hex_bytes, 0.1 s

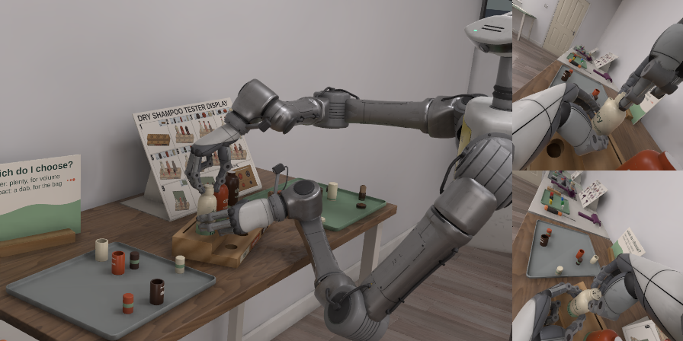R -74 493 1511, 1 100 -2, -95 0 -31, 18, tips 16 33 134, 26 68 135, 6 67 135, -11 47 61. L -69 571 1505, -84 37 40, 43 0 90, 38, tips 14 -23 134, 26 -77 135, 7 -78 135, -11 -46 60. Base. Camera 1497, 2 28 96, 100 -7 0

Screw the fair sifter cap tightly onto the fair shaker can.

8037FD8017F0805A68F6B800800800800800800800800800800800800800800800800800800C6F80080280D800800800800800800800800800800800800
